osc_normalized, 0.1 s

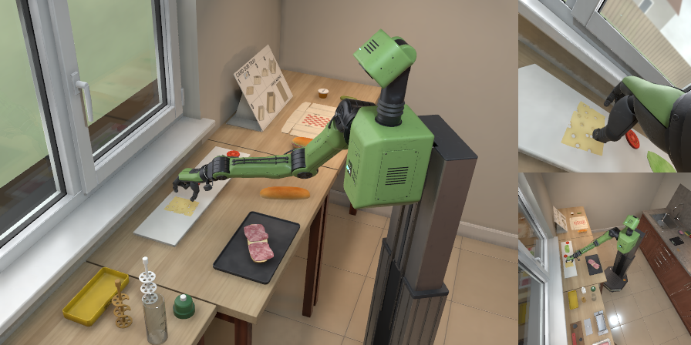R 568 -510 73, 21 -21 -96, 80 -53 29, 35, tips 15 12 124, 15 81 125, 6 44 74, -10 40 66. Base. Camera 607 1194 1281, -15 -82 -55, -99 17 2

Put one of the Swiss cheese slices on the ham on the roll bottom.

[0.012, -0.012, -0.030, -0.001, 0.012, -0.006, 0.27, 0.000, 0.000, 0.000, 0.000, 0.000, 0.000, 0.000, 0.000, 0.000, 0.000, 0.000, 0.000, 0.000, 0.000, 0.000]
